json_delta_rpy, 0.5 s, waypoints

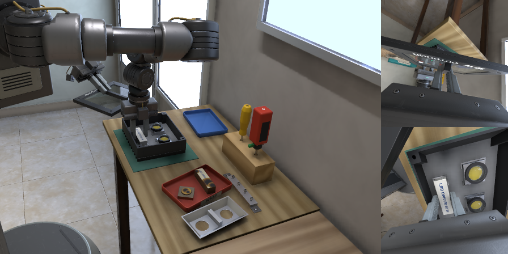R 379 -225 41, 0 0 -100, 94 -35 0, 30. L 390 -8 121, 21 -79 -58, 96 27 -1, 11. Base. Camera -219 -1026 658, 63 59 -50, 71 -70 6

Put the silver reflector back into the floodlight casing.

{"right": {"position": {"x": -0.1, "y": 0.0, "z": 15.6}, "rotation": {"roll": 0.1, "pitch": 0.0, "yaw": 0.0}, "grip": 0.33}, "left": {"position": {"x": -0.5, "y": 0.2, "z": 0.9}, "rotation": {"roll": -0.3, "pitch": -0.1, "yaw": 0.0}, "grip": 0.00}, "base": {"forward": 0.2, "left": 0.0, "turn_left": 0.0}}
